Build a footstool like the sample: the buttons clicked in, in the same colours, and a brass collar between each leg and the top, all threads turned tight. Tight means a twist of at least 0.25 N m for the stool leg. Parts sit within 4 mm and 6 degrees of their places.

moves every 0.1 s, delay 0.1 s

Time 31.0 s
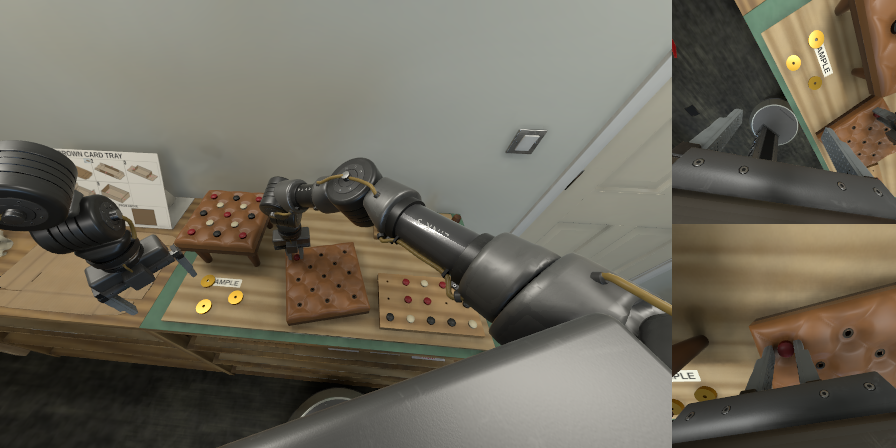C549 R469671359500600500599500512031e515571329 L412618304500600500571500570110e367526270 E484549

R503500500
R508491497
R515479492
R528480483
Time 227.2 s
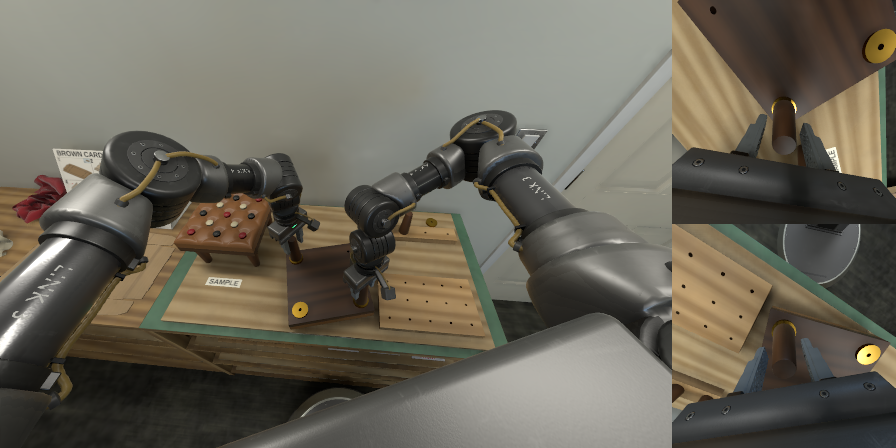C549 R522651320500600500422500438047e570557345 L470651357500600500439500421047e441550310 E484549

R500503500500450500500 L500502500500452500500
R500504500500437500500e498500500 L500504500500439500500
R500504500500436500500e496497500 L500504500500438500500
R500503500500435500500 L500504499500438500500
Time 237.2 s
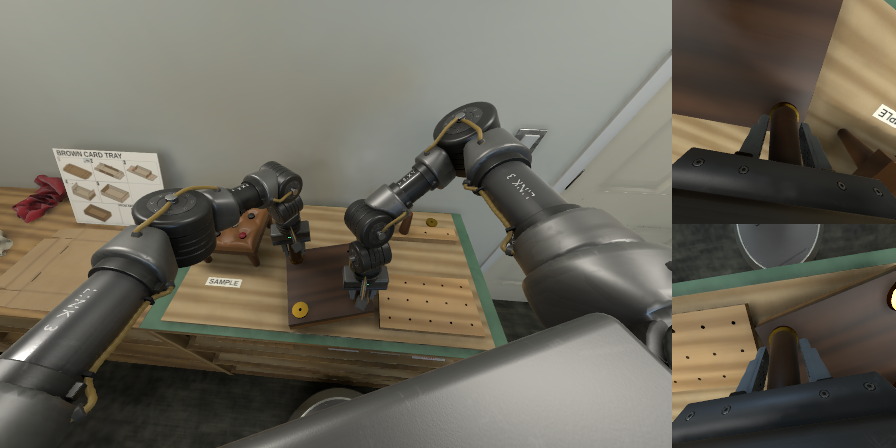C549 R522661320500600500401500487036e563554346 L470661357500600500404500473036e441572308 E484549

L500500500500497500500
R500500500500500500500
R500500500500500500493 L500500500500500500493
R500500500500500500504 L500500500500500500504
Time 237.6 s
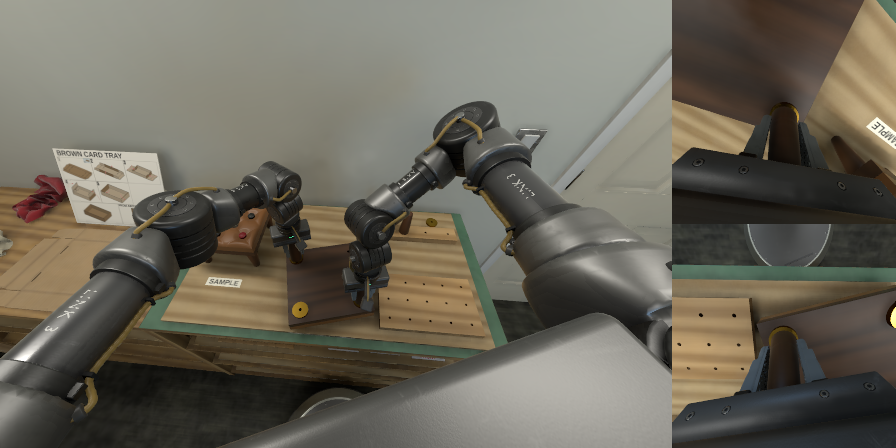C549 R522661320500600500401500484036e563554346 L470661357500600500404500471036e441572308 E484549

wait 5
R500500500500525500500 L500500500500523500500e498493500
R500500500500550500500 L500500500500547500500
R500500500500564500500e503504500 L500500500500560500500
R500500500500564500500 L501500500500561500500
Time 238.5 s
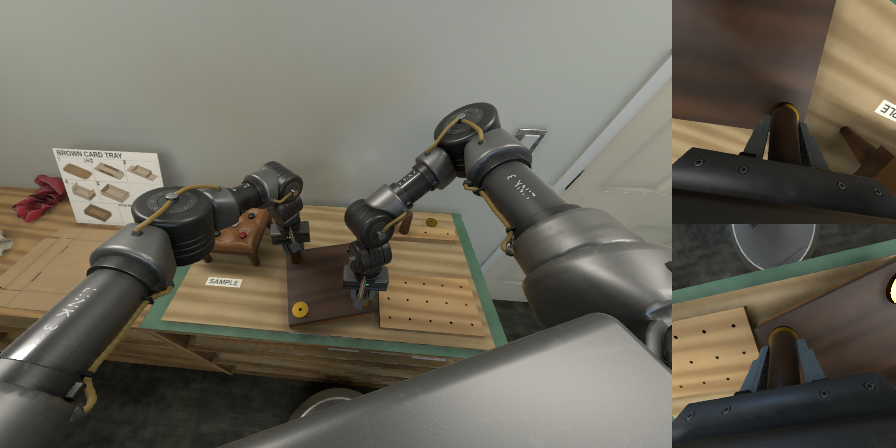C549 R522661320500600500404500527036e564556346 L470661357500600500401500511036e441568309 E484549

R500500500500565500500 L501500500500561500500
R500500500500566500500 L500500500500561500500
R500500500500565500500e503504500 L500500500500561500500
R500500500500564500500 L500500499500560500500
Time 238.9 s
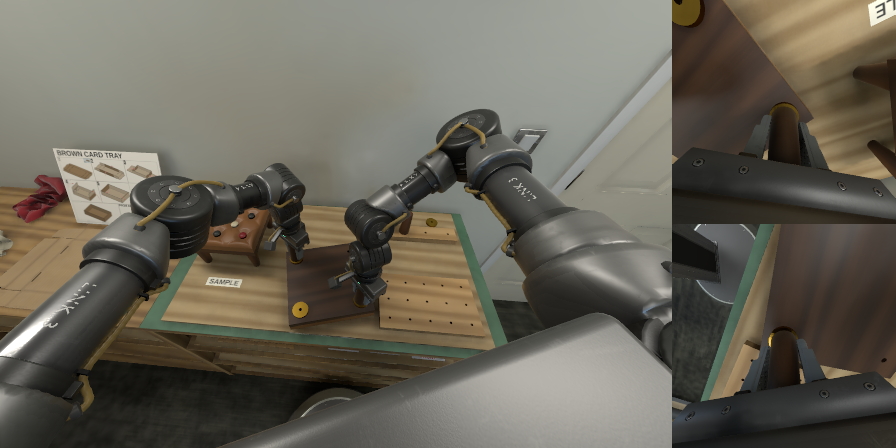C549 R522661320500600500461500592036e566558346 L470661357500600500441500581036e441564310 E484549

R500500500500565500500 L500500499500561500500e501494502
R500500500500565500500 L500500499500561500500e499498500
R500500500500566500500 L500500500500562500500e500501500
R500500500500566500500 L500500500500562500500e501502501
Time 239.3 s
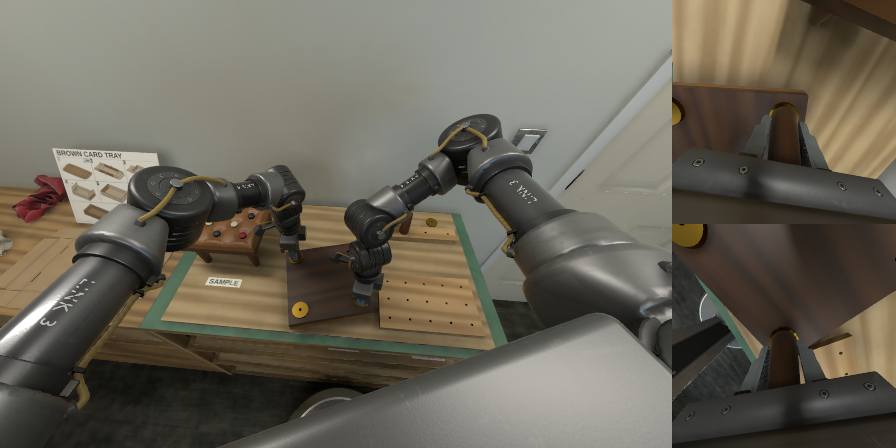C549 R522661320500600500546500589036e567560345 L470661356500600500521500598036e441562310 E484549

R500500500500566500500 L500500500500561500500e500501500
R500500500500565500500 L500500500500561500500e500500500
R500500500500565500500 L500500500500561500500e500500500
R500500500500564500500 L500500500500561500500e501502501
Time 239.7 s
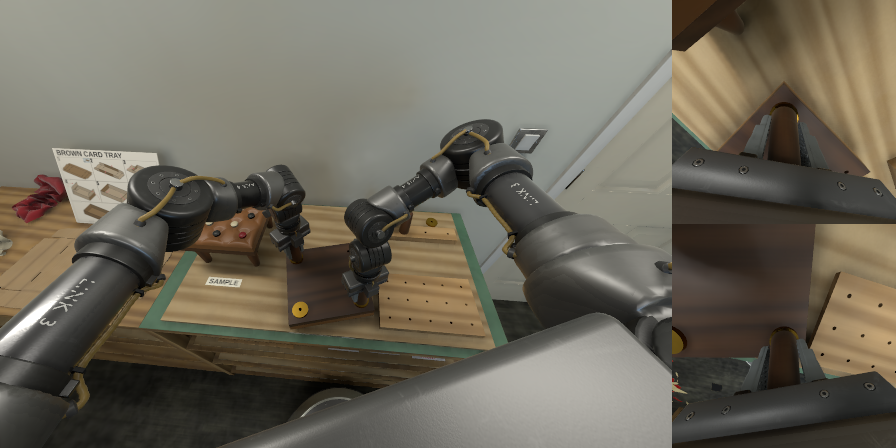C549 R522661320500600500598500519036e569563345 L470661357500600500587500549036e441562310 E484549

R500500500500565500500 L500500500500561500500
R500500500500565500500e502504499 L500500500500561500500e501499500
R500500500500565500500 L500500500500561500500e500502500
R500500500500565500500 L500500500500561500500e500502500
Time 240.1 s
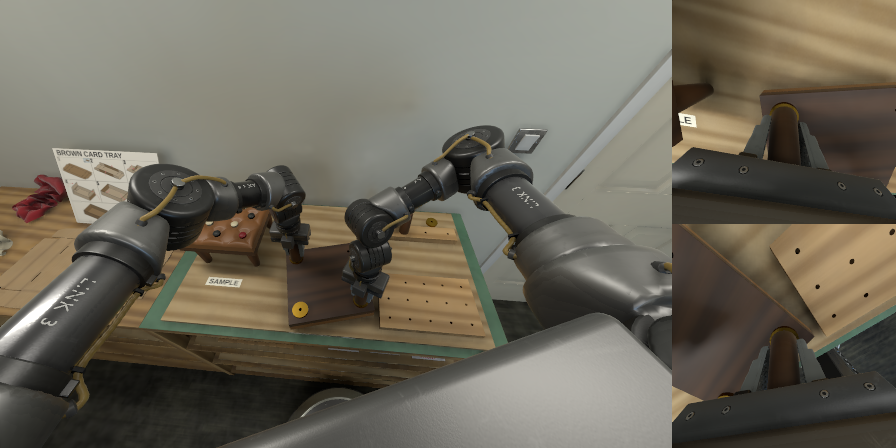C549 R522661320500600500576500435036e570565345 L470661357500600500595500467036e441562310 E484549

R500500500500565500500 L500500500500561500500e500500500
R500500500500565500500 L500500500500561500500e500499500
R500500500500565500500 L500500500500561500500e500500500
R500500500500565500500 L500500500500561500500e500500500
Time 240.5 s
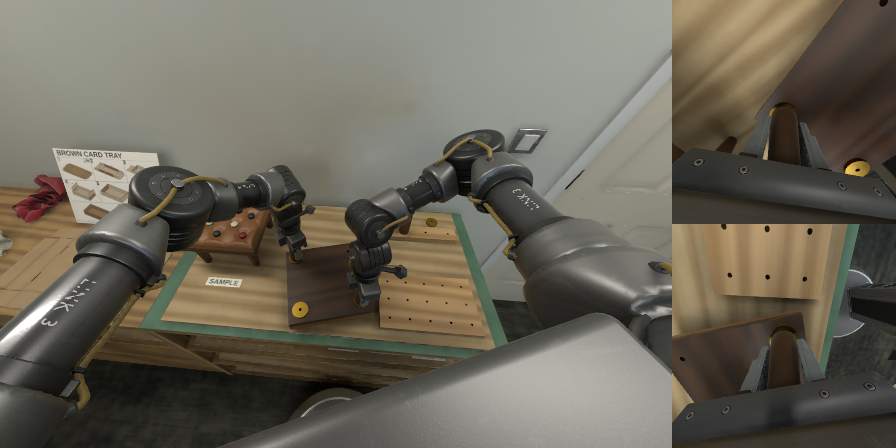C549 R522661320500600500497500400036e571567344 L470661357500600500539500408036e441562310 E484549

R500500500500566500500 L501500500500561500500
R500500500500561500511 L501500500500557500511
R500500500500541500500 L500500499500538500500
L500500499500516500500
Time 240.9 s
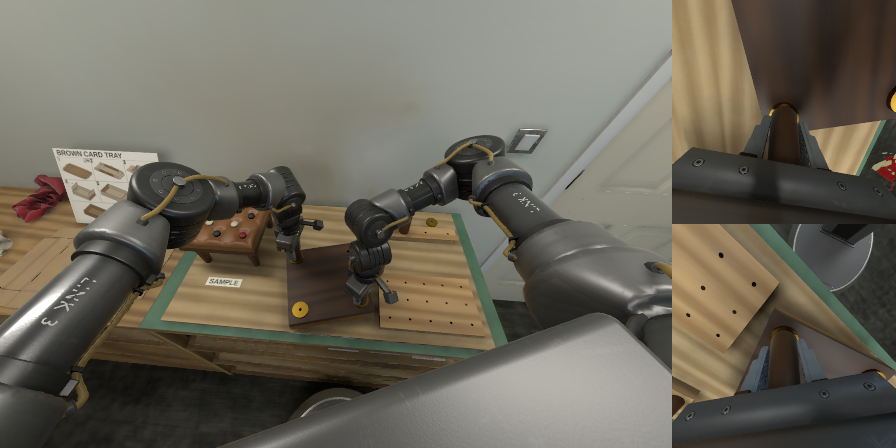C549 R522661320500600500422500437044e572569344 L470661357500600500461500408044e442559310 E484549

R500500500500503500500
L500500500
L500500500
hold
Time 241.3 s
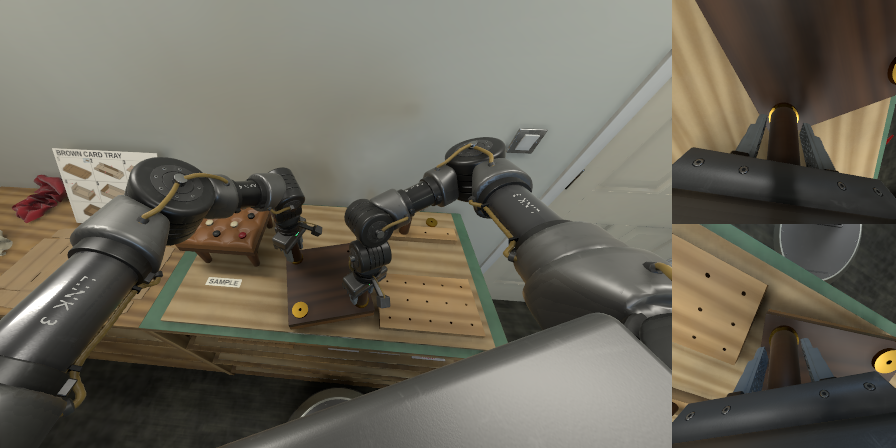C549 R522661320500600500418500442047e572569344 L470661357500600500455500411047e442559310 E484549

hold
hold
hold
R500500499500475500500e498495501 L500500500500477500500
R500500499500450500500 L500500500500453500500
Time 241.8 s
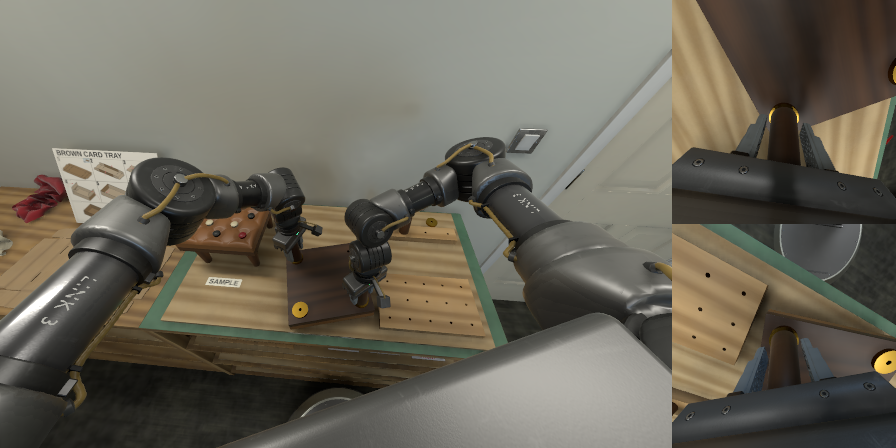C549 R522661320500600500425500434047e572568344 L470661357500600500464500407047e442560310 E484549

R499499500500436500500 L500500500500440500500
R500500500500435500500 L499500500500439500500
R500500500500435500500e497494501 L499500500500439500500
R500500500500435500500 L500500500500439500500
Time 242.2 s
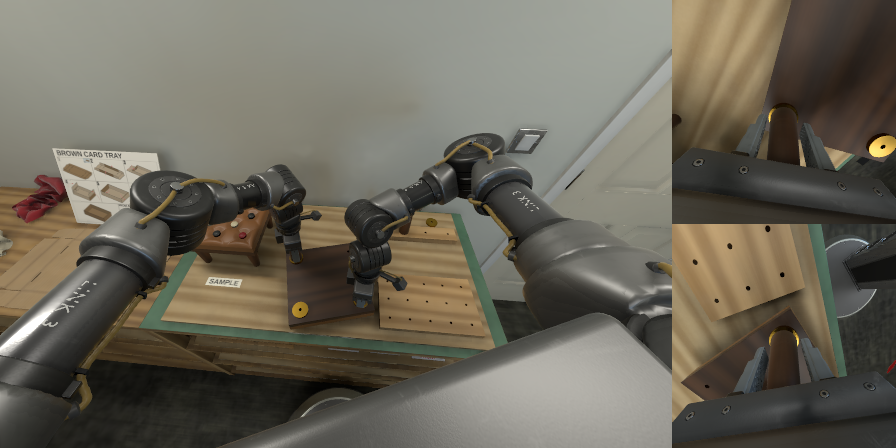C549 R522661320500600500503500400047e571567344 L470661357500600500545500411047e441565309 E484549

R499499500500435500500 L501499500500439500500
R500500499500436500500e496494501 L500500499500439500500
R500500500500435500500 L499500499500439500500
R500500500500436500500 L499500499500440500500e499503500
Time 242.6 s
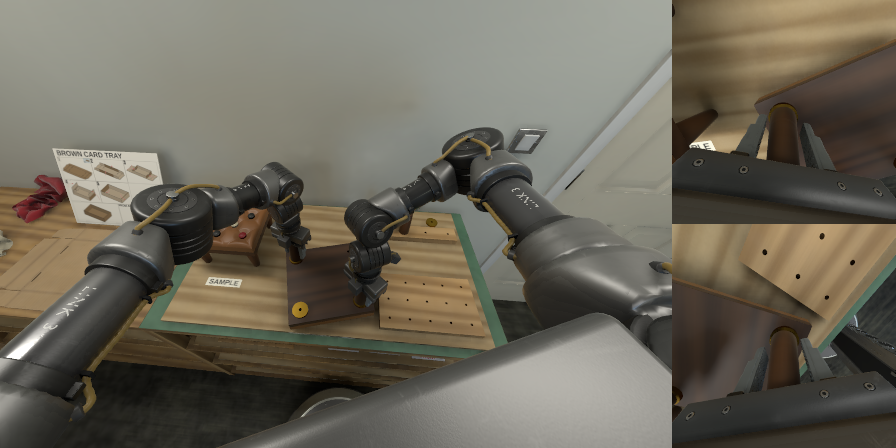C549 R522661320500600500580500439047e569564345 L470661356500600500597500474047e440570308 E484549

R500499500500434500500 L500500500500439500500e501498501
R500500499500435500500 L501500500500439500500
R500500499500435500500 L501500499500438500500e500502501
R500499500500435501500 L499499500500439500500e500499501
